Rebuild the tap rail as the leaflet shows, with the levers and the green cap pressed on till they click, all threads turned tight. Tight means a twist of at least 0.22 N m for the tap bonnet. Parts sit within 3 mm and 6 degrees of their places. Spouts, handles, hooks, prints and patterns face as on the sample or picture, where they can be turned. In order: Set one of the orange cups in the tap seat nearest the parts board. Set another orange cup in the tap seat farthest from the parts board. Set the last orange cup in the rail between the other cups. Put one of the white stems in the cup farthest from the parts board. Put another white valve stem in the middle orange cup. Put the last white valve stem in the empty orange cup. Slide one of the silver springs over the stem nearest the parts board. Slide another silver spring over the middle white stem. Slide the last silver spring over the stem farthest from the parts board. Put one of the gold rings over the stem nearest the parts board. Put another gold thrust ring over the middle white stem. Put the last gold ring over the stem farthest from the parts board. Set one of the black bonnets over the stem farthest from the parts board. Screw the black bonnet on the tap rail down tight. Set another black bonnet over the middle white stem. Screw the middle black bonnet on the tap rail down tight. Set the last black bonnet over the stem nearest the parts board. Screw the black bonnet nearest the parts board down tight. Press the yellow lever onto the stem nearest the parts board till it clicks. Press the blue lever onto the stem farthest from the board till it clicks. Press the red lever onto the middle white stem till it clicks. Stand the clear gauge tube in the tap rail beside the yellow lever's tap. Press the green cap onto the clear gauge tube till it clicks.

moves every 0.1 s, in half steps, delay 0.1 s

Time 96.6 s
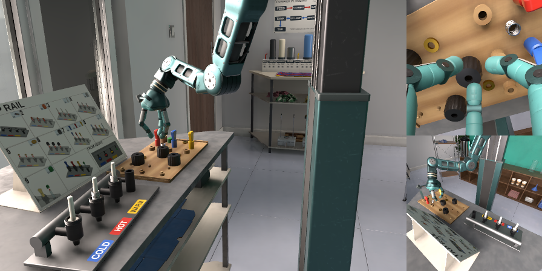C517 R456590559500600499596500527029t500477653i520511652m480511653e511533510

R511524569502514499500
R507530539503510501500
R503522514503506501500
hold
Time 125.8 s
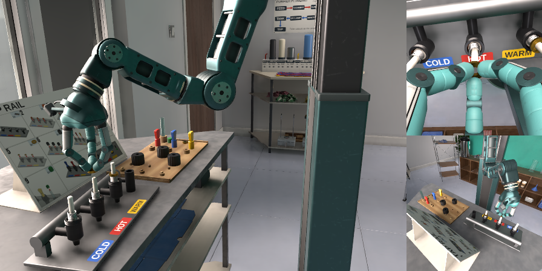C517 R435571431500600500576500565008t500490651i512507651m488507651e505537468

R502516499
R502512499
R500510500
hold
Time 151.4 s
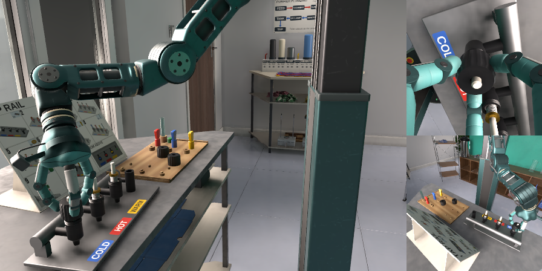C517 R430583408499600500449500586036t500475652i524514652m477513652e480518453

R500510500
R500508500
R500508500
hold
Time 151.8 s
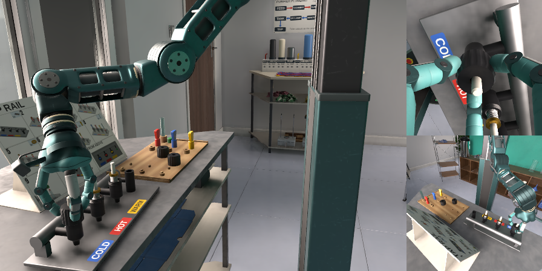C517 R430585408499600500449500586036t500475652i524514652m477513652e480517453

R500504500t500516493i480489490m520488490
Rt500518492i477488488m522486488
Rt500520491i475486486m525485486
R500504500500506500500t500521490i474486485m526484485
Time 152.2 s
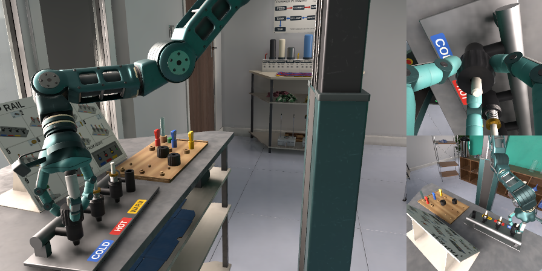C517 R430585408499600500449500586035t500475652i523514652m477513652e480517453

R500504500502536499500i474486485m526484485
R500504500502566499500i474486485m526484485
R500504500500582500500
R500504500500586500500
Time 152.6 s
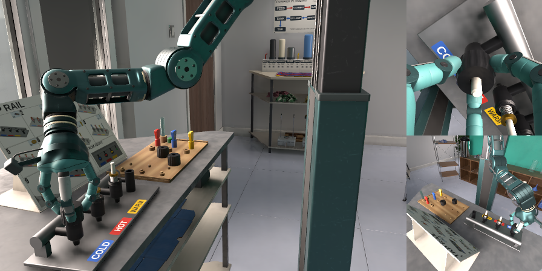C517 R430585408500600501488499599035t500476652i523513651m477513652e486523456

R500504500500586500500
R500504500501586502500
R500504500501584502500
R500504500500580500500t500516493i480489490m520488490
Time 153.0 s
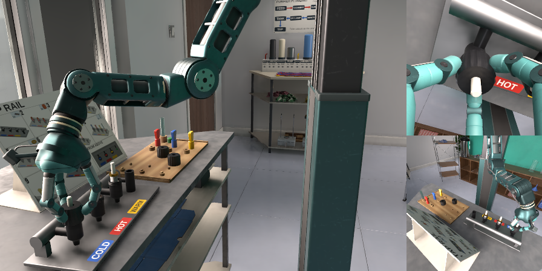C517 R430585408500600501549499587035t500476652i523514651m477513652e495528457

R500504500500552500500t500505498i493496497m507496497
Rt500499500i501500500m499500500
Rt500499500
Rt500498500i501501500m499501500
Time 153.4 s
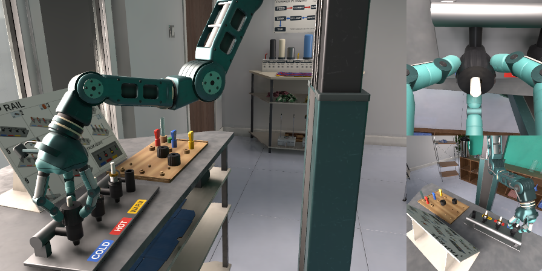C517 R430585408500600501567500574039t500474652i525515652m476514652e497529456

Rt500498500i501501500m498501500
R500502500t500494500i504502500m496502500
Rt500494500i505503500m496503500
Ri504502500
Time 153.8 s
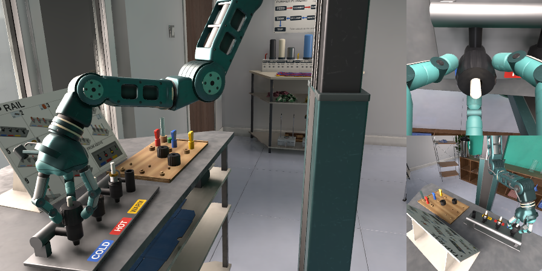C517 R430585408500600501567499574047t500469652i528516652m473516652e497529456

Ri501500500
R500500500502500499500
R497498499515500485500
R495496498527500474500
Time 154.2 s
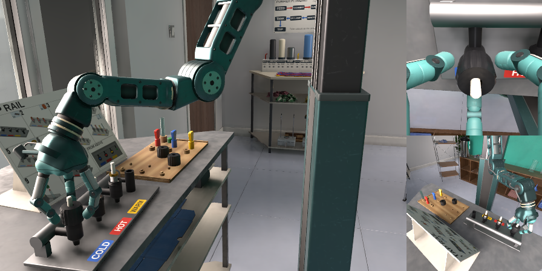C517 R430585408505600505567493574051t500467652i529517652m471517652e494527454

R493496499519500481500
hold
hold
hold
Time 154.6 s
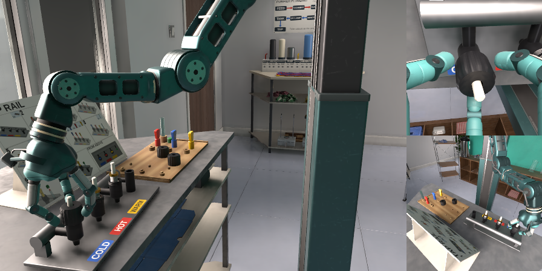C517 R429585408513598514566481573051t500467652i529517652m471517652e488522450

R503498501
hold
R499502498502476499500
R502500499502432499500
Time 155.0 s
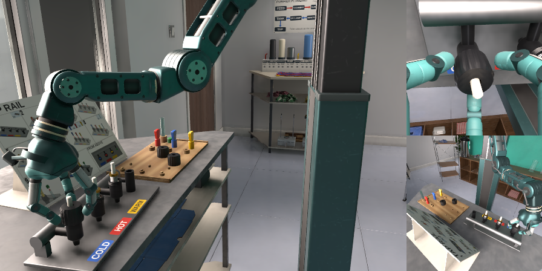C517 R429585408512598515560481577051t500467652i529517652m471517652e488522450

R502498499500402500500
R503500501498390501500
R503500501498388501500
R502500499500390500500
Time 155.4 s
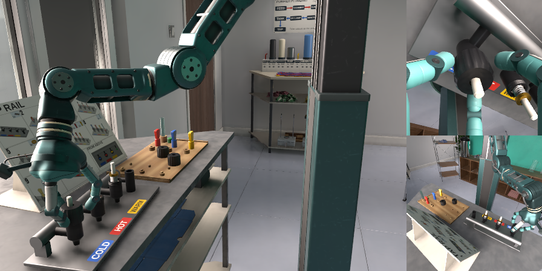C517 R430585408497598519488481597051t500467652i529517652m471517652e485520450

R500500500499390498500
R500500500499390498500
R501500502500390500500
R501498502500390500500
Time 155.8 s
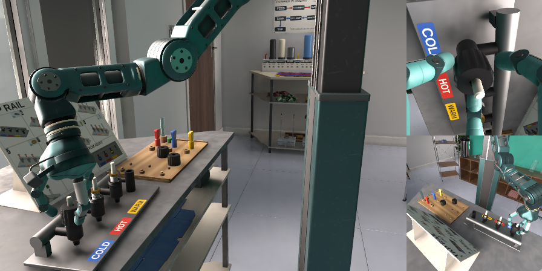C517 R430585408484598511420480557051t500467652i529517652m471517652e480514447

R501498502500390500500
R501498502500390500500
R501500502500390500500
R499500503500390500500
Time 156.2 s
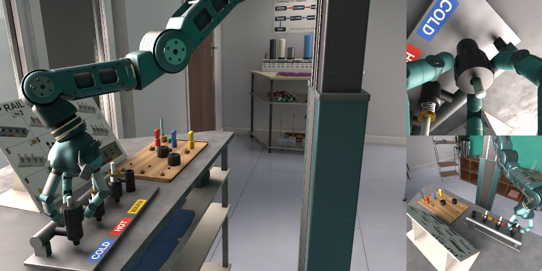C517 R430585408481598496404480479051t500467652i529517652m471517652e478510443

R499500503502390499500
R498498501502390499500
R497498499500390500500
R498502501500390500500
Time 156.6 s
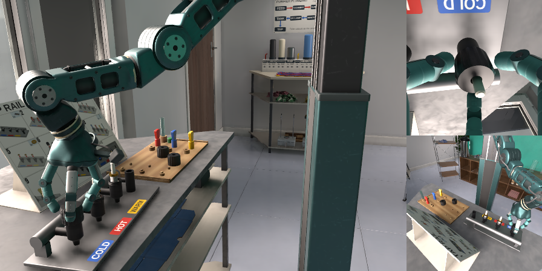C517 R429584409490598483451481415051t500467652i529517652m471517652e479509441

R500500500500390500500
R500500500500390500500
R497500499500390500500
R497500499500390500500
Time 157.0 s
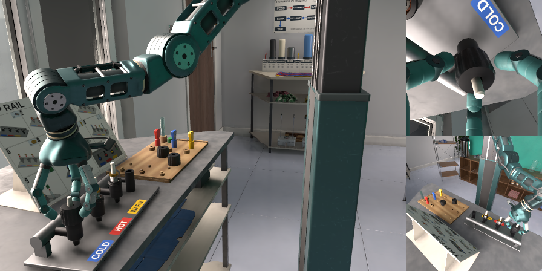C517 R429585409506598481530480407051t500467652i529517652m471517652e483514442

R499500498500390500500
R500502500501390502500
R501500497500390500500
R501500497500390500500
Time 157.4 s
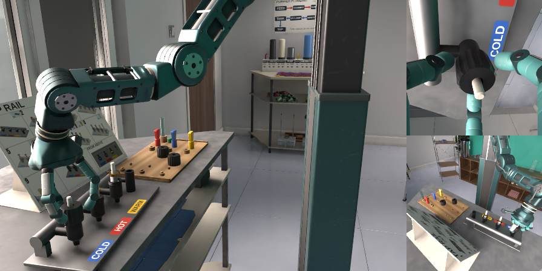C517 R429585408518598492589480459051t500467652i529517652m471517652e487519445

R500500500498390501500
R500500500498392501500
R499500498498416501500t500504500i497498500m504498500
R500500500500460500500
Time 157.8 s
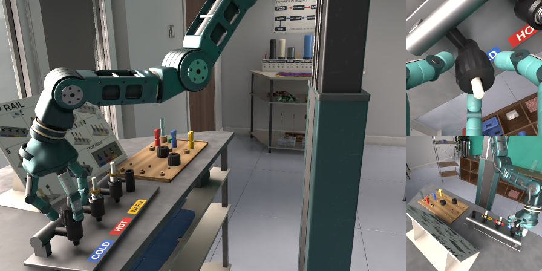C517 R429585408518598506593481532050t500467652i529517652m471517652e489522448

R501500502500490500500t500504500m504498500
Rt500504500i497498500m504498500
R501500502500500500500t500504500i497498500m504498500
Rt500504500m504498500
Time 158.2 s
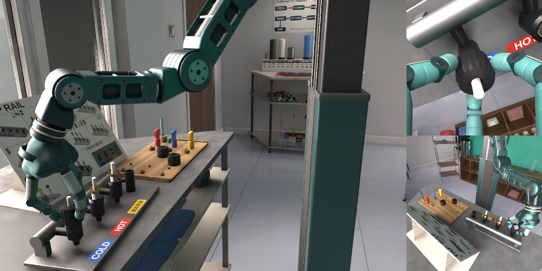C517 R429584408518598507591481536040t500472652i525515652m475514653e489522449

Rt500499500i497498501m500500499
Rt500503499i497498499m505497498
Rt500510496i489494495m513493494
Rt500515494i483490492m519489491
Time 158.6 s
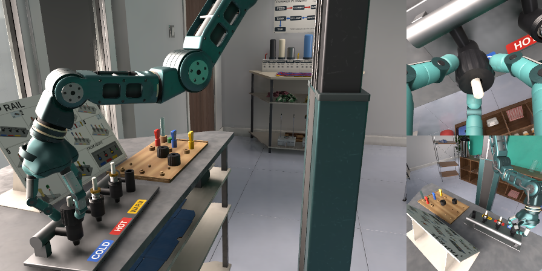C517 R429585408518598507591481536038t500473652i523514652m476514652e489522449

R498500501500524500500t500512495i487493494m515491493
R499500503500570500500t500511496m515491494
R500500504500600500500
R502500504502608499500t500511496i487492494m516491493
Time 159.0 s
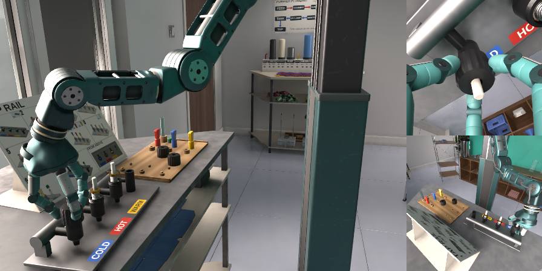C517 R429585408519598498598481494036t500474652i523513652m477514652e489521447

R502500504502610499500t500513495i485491493m518489492
R501500502500610500500t500515494i483490492m519488491
R501500502500610500500t500516494i482489491m520488490
R503498501500610500500m520488490
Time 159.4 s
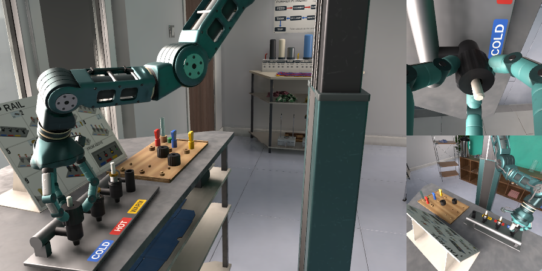C517 R430585409512598485561481423036t500475652i523513652m477513652e486517444

R503498501502610499500m520488490
R502500499502610499500
R502500499500610500500
R502498499498610501500
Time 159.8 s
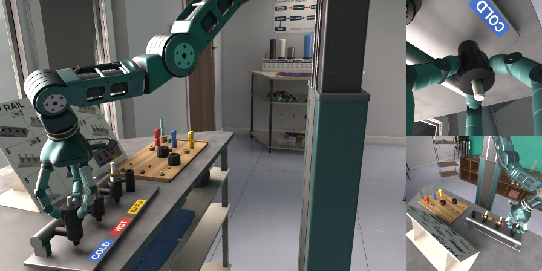C517 R430585409497598482484481403036t500475652i523513652m477513652e481512441

R501498497497610499500
R499498498499610498500
R498498496500610500500
R498498496500610500500
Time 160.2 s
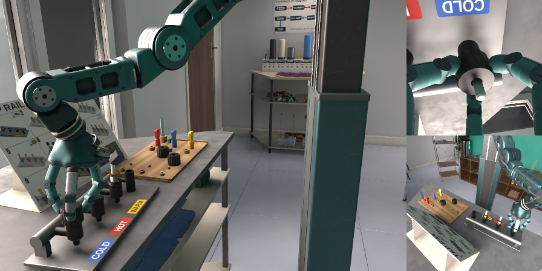C517 R430585409484598490418481446036t500474652i523513652m477513652e477508441

R498498496498610501500
R496500497498610501500
R496498497499610503500
R496498497499612503500
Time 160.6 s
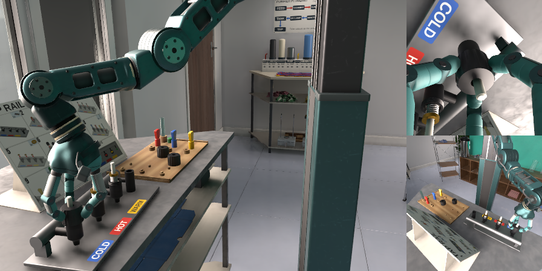C517 R430585408482598505405481524036t500474652i523513652m477513652e478511444

R495500498498612501500
R495498498498610501500
R496498500501610502500
R494498501501610502500
